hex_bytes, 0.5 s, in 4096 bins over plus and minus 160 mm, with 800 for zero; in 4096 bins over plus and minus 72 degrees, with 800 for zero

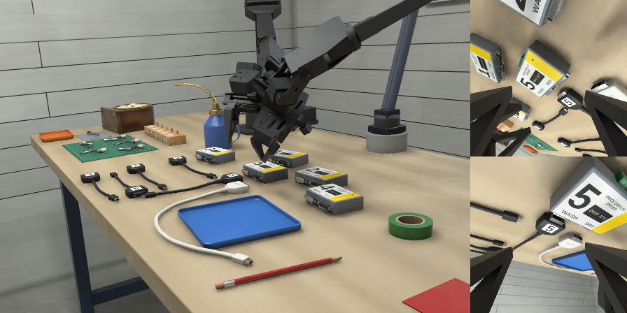R 6 209 1027, -36 73 -59, 89 9 -44, 66. L 60 209 930, -21 79 58, -56 39 -73, 66. Camera 291, -1 23 97, 100 6 0

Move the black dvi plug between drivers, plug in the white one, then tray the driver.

A588C75B54E06B04E800C60C894A2155A8EA4CF000
